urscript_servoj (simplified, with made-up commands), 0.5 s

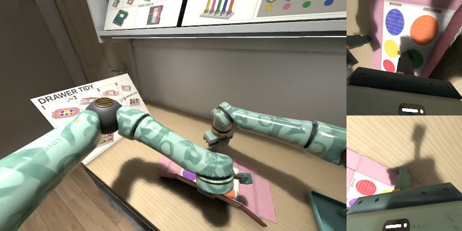R joints 105 20 -97 81 -128 95 2, 622 -95 814, 18 -4 -98, 51 -85 12, 0. L joints 109 4 -105 110 -149 93 -19, 480 -62 815, 46 -12 -88, -85 20 -48, 0. Torso joints 186. Base. Camera 223 19 1238, 82 17 -55, 21 -98 0
right: servoj([1.8353, 0.3528, -1.6952, 1.4119, -2.2407, 1.6647, 0.0343])
right: rq_move(255)
left: servoj([1.8999, 0.0770, -1.8281, 1.9236, -2.6066, 1.6251, -0.3276])
left: rq_move(255)
set_torso([0.186])
set_base([0.000, 0.000, 0.0000])

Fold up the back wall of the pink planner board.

right: servoj([1.8518, 0.3534, -1.6875, 1.4071, -2.2062, 1.6937, 0.0072])
right: rq_move(254)
left: servoj([1.8891, 0.0747, -1.8348, 1.9132, -2.6058, 1.6178, -0.3301])
left: rq_move(254)
set_base([0.000, 0.000, -0.0002])
